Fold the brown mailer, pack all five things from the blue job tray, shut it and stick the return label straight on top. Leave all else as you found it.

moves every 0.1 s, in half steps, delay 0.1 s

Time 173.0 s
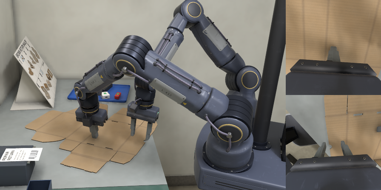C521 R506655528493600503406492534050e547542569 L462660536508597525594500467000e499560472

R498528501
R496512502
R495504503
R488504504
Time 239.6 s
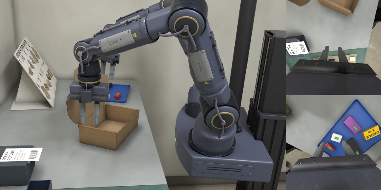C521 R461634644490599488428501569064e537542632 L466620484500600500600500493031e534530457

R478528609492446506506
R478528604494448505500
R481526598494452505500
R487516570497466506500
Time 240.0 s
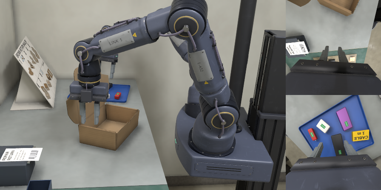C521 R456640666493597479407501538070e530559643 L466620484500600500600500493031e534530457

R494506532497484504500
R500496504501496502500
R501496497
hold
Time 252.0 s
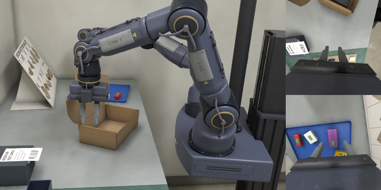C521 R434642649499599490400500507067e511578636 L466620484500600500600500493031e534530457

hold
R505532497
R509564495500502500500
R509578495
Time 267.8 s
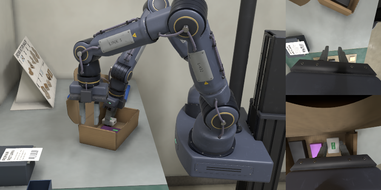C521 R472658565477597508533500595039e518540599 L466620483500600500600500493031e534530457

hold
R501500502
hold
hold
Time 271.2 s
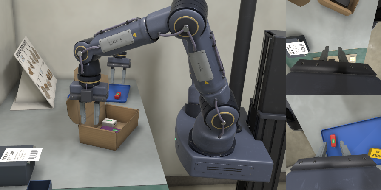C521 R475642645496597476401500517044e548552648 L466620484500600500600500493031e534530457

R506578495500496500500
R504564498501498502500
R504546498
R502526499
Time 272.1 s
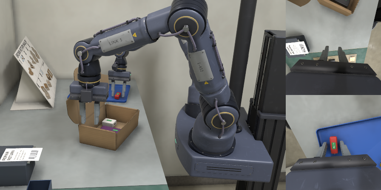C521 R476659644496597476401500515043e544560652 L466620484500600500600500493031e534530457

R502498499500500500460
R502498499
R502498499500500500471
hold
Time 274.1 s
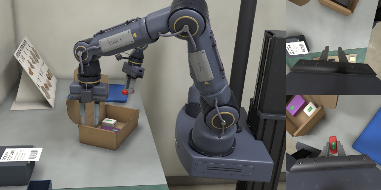C521 R491637601479597488448499586023e560529625 L466620484500600500600500493031e533530457

R515492407497556499500
R503496406500558500500
R492498403500560500500
R479500398498564501500e411512454
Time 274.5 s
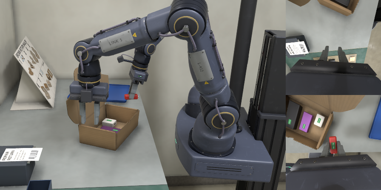C521 R494636581476597497486499599023e555526618 L466620484500600500600500493031e533530457

R470502390498568501500
R473502413498554501500
R488500455498528501500
hold
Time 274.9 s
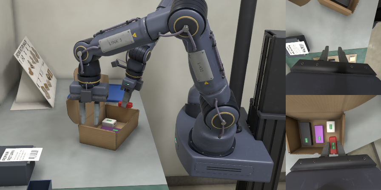C521 R488636560477597508529499596023e537529606 L466620483500600500600500493031e533530457

hold
hold
hold
R500542500
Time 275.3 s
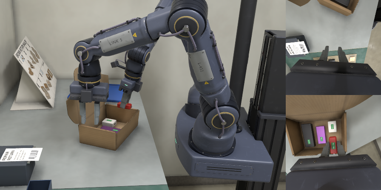C521 R488636559477597508532500595023e536529605 L466620484500600500600500493031e534530457

R500586500500502500500
R502602499
R503590501
R503560501
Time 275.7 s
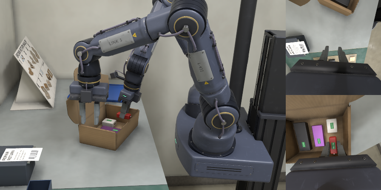C521 R488650559477597508533500594023e527534599 L466620483500600500600500493031e533530457

R503532501500500500515
R503514501500500500509
hold
hold
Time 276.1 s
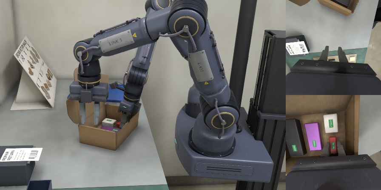C521 R488659559477597508533500594028e521538595 L466620483500600500600500493031e534530457

hold
hold
hold
hold
R503470501
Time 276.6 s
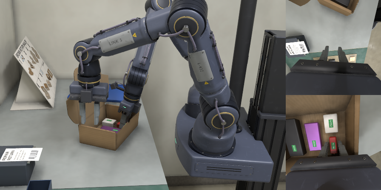C521 R488659559477597508533500594032e521538595 L466620483500600500600500493031e534530457

R503436501
R501402502e563464548
R498386510500500500503e576464555
R495408550501500502500
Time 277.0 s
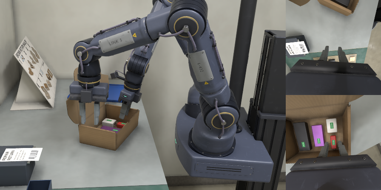C521 R488644559477597508533500594032e529533600 L466620483500600500600500493031e534530457

R488444594501500502506
R484476625502502504500
R482494631502502504510
R483500633502502504500
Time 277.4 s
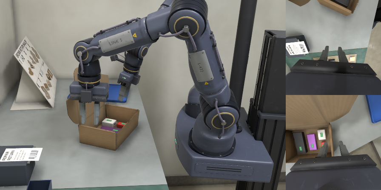C521 R485634579475597509533500594042e545528612 L466620484500600500600500493031e534530457

R481498636502502504503
R482498631502502504500
R482498634503502505504
R477498634503502505500
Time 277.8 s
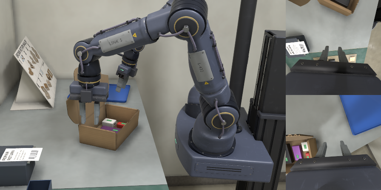C521 R481634606474596509535500594049e553528619 L466620484500600500600500493031e534530457

R470500633502502504504
R454504623502502504500
R436506615503502505504e462536544
R418508603
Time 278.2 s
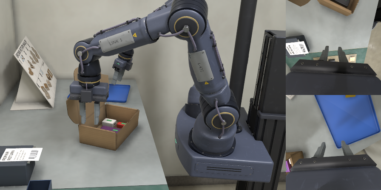C521 R473635633471595511536500593057e553530625 L466620484500600500600500493031e534530457

R409510594502502504503
R399512587503502505500
R397512583503502505504
R396512581503502505500
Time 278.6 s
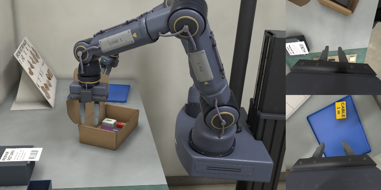C521 R453637653469594512537501593064e541541634 L466620484500600500600500493031e534530457

R396512581503502505503
R402512576
R405510572503500505500
R435506548
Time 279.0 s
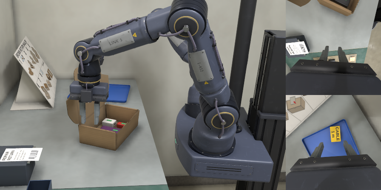C521 R433640670467593513538501592067e526559640 L466620484500600500600500493031e534530457

R470502520
hold
hold
hold
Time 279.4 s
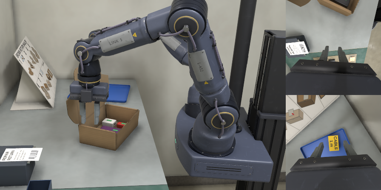C521 R427641675465593514538500592067e519569640 L466619484500600500600500493031e534530457

hold
R500498496
hold
R500498496
hold
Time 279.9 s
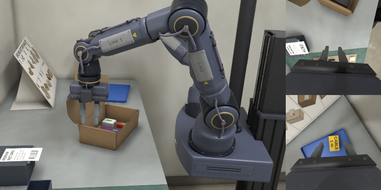C521 R426641674465593514538500592067e519569640 L466620484500600500600500493031e534530457

hold
hold
R504532498500500500503
R504564498500498500500
R504578498
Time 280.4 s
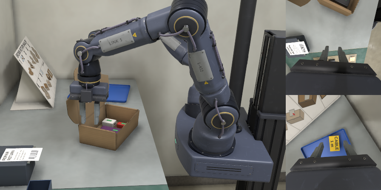C521 R426643674465593514538500592067e518569640 L466619484500600500600500493031e534530457

R502562499
R504544498500500500496
R504524498
R502508499
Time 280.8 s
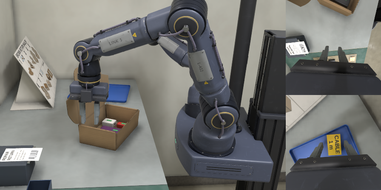C521 R426657674465593514537500593070e516576641 L466620484500600500600500493031e534530457

R502502499501500502506
hold
R502498499500500500460
R501498497500500500460
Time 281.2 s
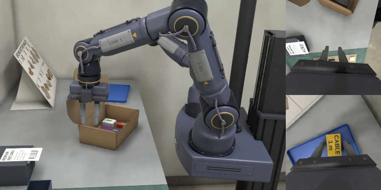C521 R426659674465593514537500593066e516576641 L466620484500600500600500493031e534530457

R501498497500500500460
R501498497500500500490
R502498499500500500490
R502498499500500500490
hold
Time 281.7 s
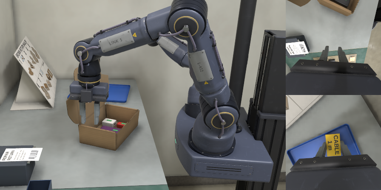C521 R426659674465593514537500593045e516576641 L466620484500600500600500493031e534530457

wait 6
R503498501
hold
hold
hold
R504450495e510480502
R511406490
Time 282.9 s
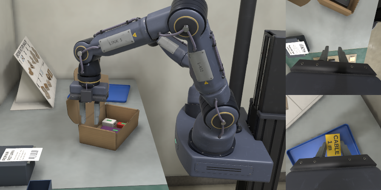C521 R426659674465593514537500593045e516576641 L466620484500600500600500493031e534530457

R532394465
R554420434
R574444412500498500500
R581460404
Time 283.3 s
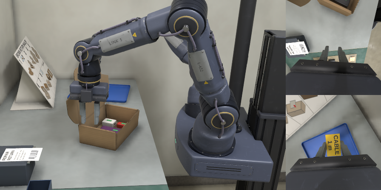C521 R432641667465593514537500593045e524560640 L466620484500600500600500493031e534530457

R585468399
R585470395
R584470398
R584470398499498498500
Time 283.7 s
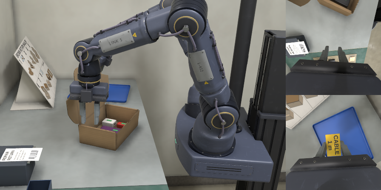C521 R449634647464592514536500593045e538541632 L466620484500600500600500493031e534530457

R585470399
R584470398
R584470398
R582470398
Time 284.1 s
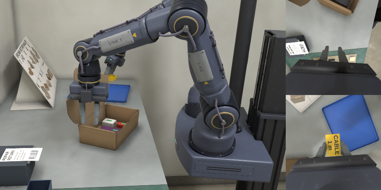C521 R466627626464592513536500593045e552529622 L466620484500600500600500493031e534530457

R586470397
R584470398499498498500
R579472396
R574476391
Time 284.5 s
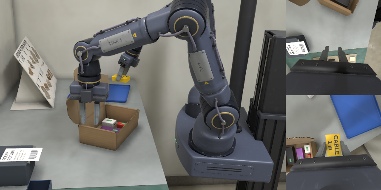C521 R483621605464592513535500594045e567524616 L466620484500600500600500493031e533530457

R553488385
R526500376500498500500
R489518375
R462530380e359518472
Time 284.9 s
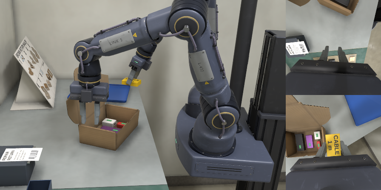C521 R494619582464592513535500594045e568523614 L466619484500600500600500493031e533530457

R446538384499498498500
R443540386
R439540387
R437540388
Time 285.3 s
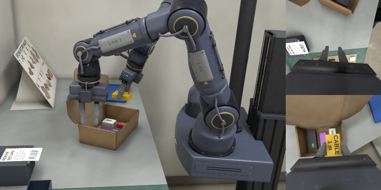C521 R484626558466593513534499594045e539528605 L466620484500600500600500493031e533530457

R437540388499498503500
R443536399
R464522435
R487506475
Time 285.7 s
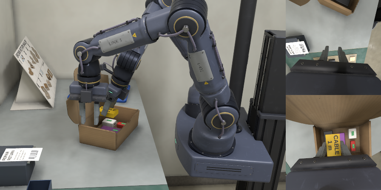C521 R472635535465593513534499594045e520538587 L466620483500600500600500493031e534530457

R500496500
hold
hold
hold
R500498504
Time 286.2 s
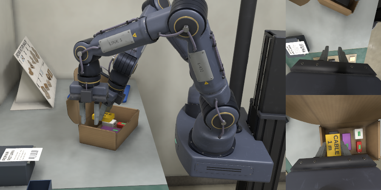C521 R470636532464593513533500594045e518539584 L466620483500600500600500493031e534530457

R500498504
hold
hold
R501530502
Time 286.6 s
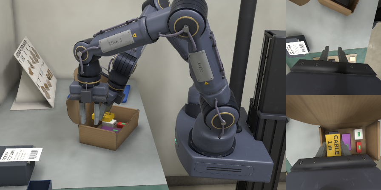C521 R470636532465593513533500594045e518539585 L466620483500600500600500493031e534530457

R501562502500498500500e471528488
R504574503
R503566501
R503548501
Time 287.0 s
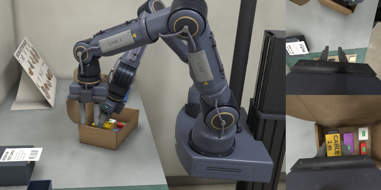C521 R470648532465593513532500595045e514543582 L466620483500600500600500493031e534530457

R503528501498500501514
R501512502498500501509
R503504501500500500500
hold
